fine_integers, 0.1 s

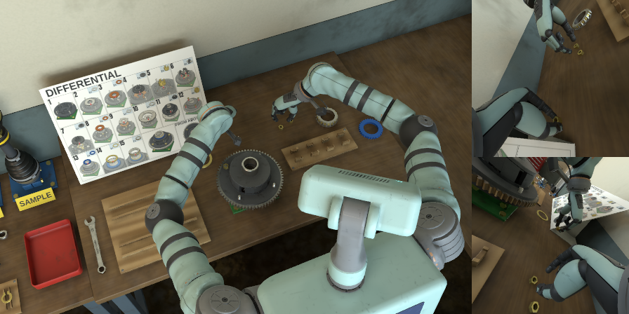R 639 -156 45, 0 0 -100, 41 91 0, 14, tips 12 21 104, 13 57 106, 5 37 62. L 674 19 53, 16 14 -98, -69 73 0, 3, tips 13 -28 105, 13 -50 106, 5 -37 55. Base. Camera -86 269 1180, 49 -18 -85, -37 -93 -1
63867,-15582,4515,-6502,-30720,-69,1357,1233,2084,10413,1286,5719,10563,514,3684,6220,67384,1887,5283,-10847,27311,1135,268,1314,-2812,10472,1306,-4965,10596,533,-3716,5487,0,0,0

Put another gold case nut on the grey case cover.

63860,-15553,4508,-6505,-30724,-49,1389,1210,2073,10469,1237,5775,10578,519,3678,6259,63038,2826,8217,-7566,28425,775,29,1397,-3529,10269,1406,-4265,10396,531,-3750,5589,2,6,0
